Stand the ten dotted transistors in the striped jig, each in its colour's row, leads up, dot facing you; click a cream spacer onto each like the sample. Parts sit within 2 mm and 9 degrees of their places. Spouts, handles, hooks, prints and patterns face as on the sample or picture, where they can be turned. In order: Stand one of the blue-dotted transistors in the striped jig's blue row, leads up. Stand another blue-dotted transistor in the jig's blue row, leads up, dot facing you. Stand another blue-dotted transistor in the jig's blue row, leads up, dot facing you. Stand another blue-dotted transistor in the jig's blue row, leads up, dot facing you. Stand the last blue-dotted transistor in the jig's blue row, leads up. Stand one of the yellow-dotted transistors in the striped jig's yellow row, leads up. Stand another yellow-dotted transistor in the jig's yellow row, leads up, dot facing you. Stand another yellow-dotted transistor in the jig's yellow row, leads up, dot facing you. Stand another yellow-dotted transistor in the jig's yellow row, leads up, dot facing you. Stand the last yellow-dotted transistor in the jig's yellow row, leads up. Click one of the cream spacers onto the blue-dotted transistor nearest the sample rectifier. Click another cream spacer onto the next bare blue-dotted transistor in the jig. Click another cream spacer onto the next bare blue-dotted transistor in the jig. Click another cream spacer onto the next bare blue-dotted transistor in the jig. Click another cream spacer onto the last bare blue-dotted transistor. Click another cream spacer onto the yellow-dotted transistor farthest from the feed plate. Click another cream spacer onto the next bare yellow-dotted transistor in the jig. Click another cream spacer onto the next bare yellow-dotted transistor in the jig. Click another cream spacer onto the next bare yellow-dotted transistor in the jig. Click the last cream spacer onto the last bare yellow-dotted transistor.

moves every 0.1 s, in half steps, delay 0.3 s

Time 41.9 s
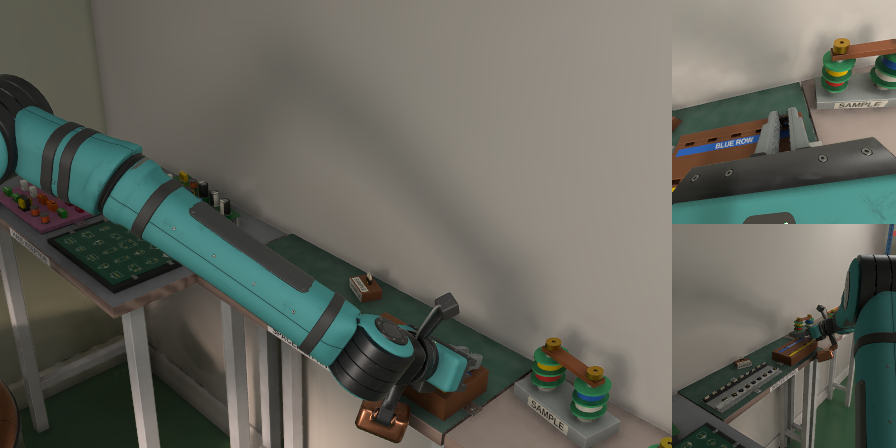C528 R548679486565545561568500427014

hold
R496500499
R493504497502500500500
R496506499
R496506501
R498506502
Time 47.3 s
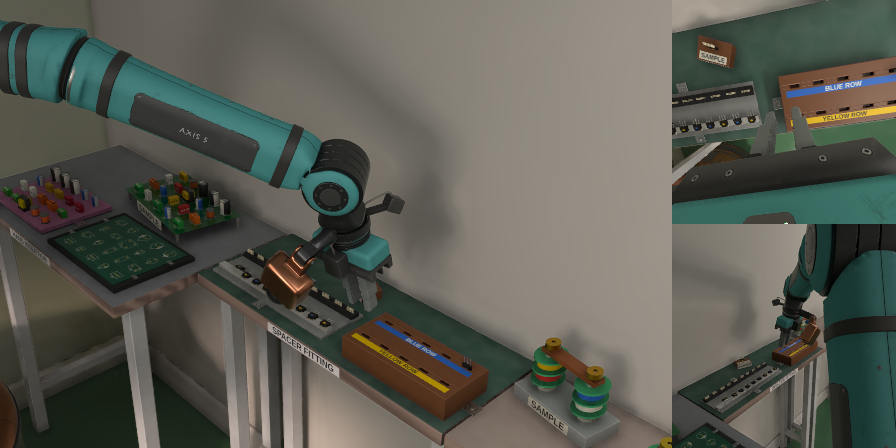C528 R508673511516598514573498432022

R439536558462496537500
R452548548464496537500
R467548530467498532500
R481538518474498525500
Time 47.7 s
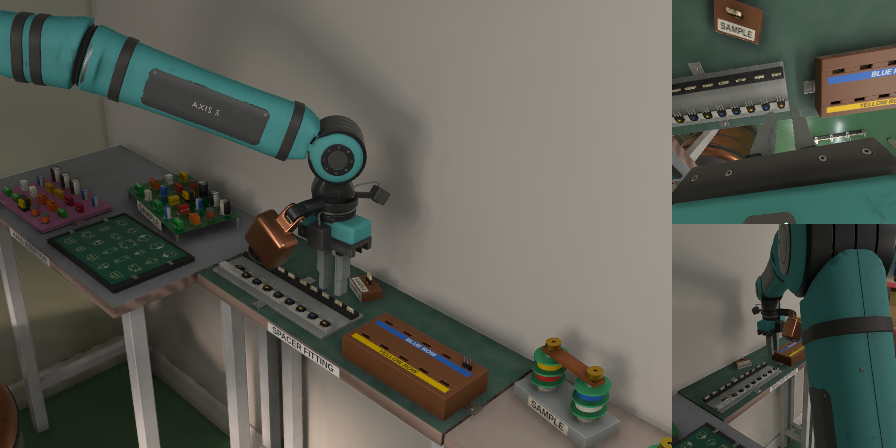C528 R497675523496600493574499433022

R489522506483498515500
hold
hold
hold
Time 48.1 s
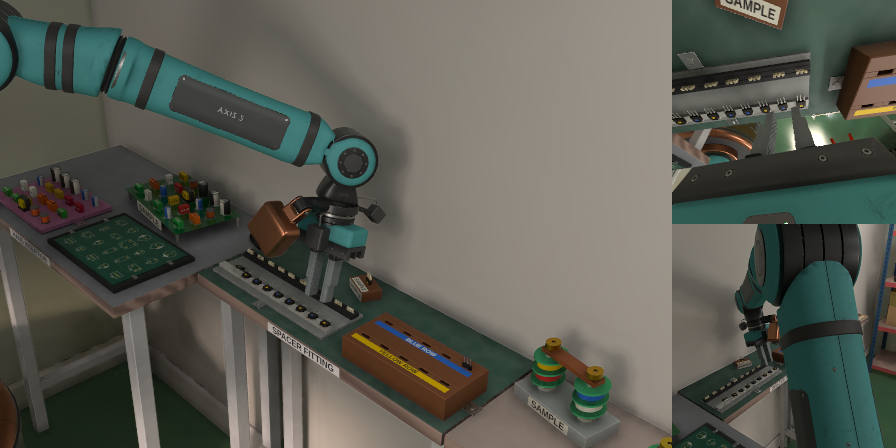C528 R492682528480595476575499434022

hold
hold
hold
R499498496
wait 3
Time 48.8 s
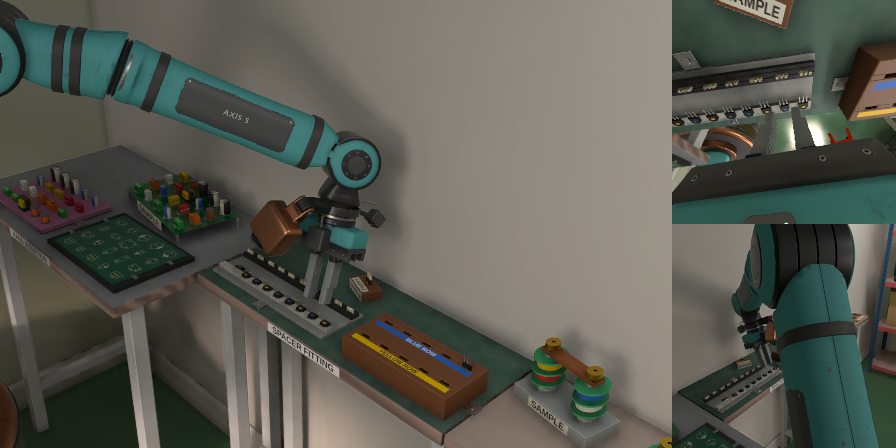C528 R491683528478594473576500435022

hold
R498512498500500500496
R498526498
R498534500502500502500
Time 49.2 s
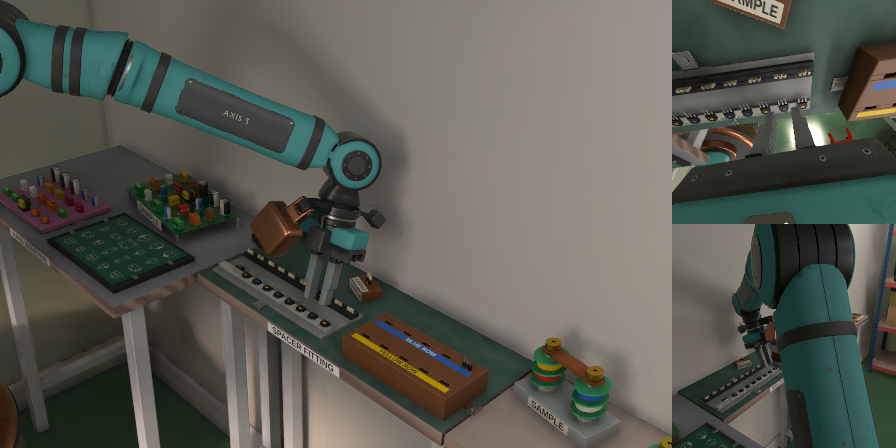C528 R491683528478594474576500435022

R500532500
R500522500
R498514498
R498508498
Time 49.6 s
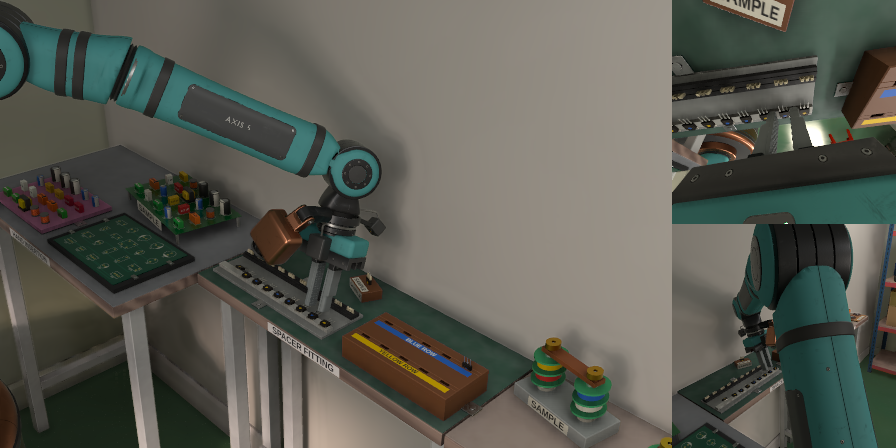C528 R491687528477594474576500435018

hold
hold
R500498498500500498492
hold
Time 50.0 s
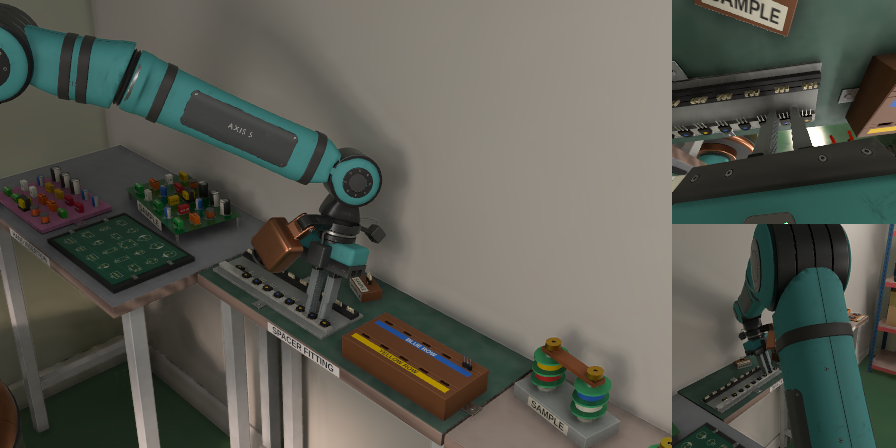C528 R491690528477594474576501435018

hold
hold
R498498500
R498498500500500500496
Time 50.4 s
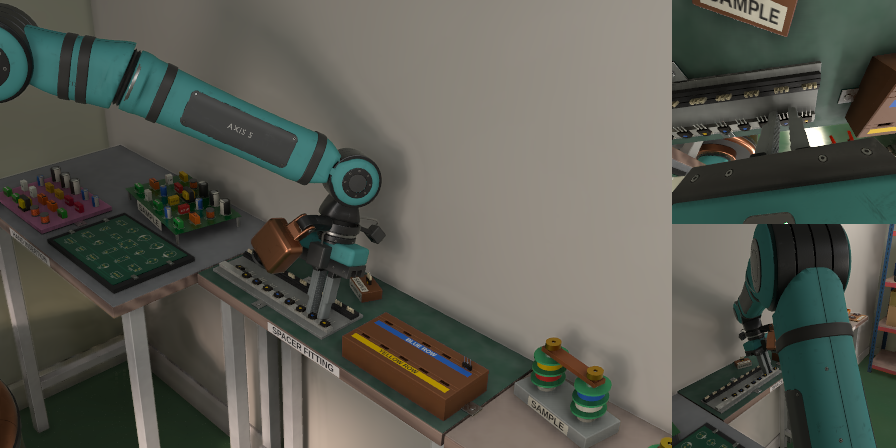C528 R491690527478594474576500435014

R498498500500500500505
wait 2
R498486498
R500474498
R505452493507502493500
R512436490514502487500
R523430480524502477500
R532434474531502470500
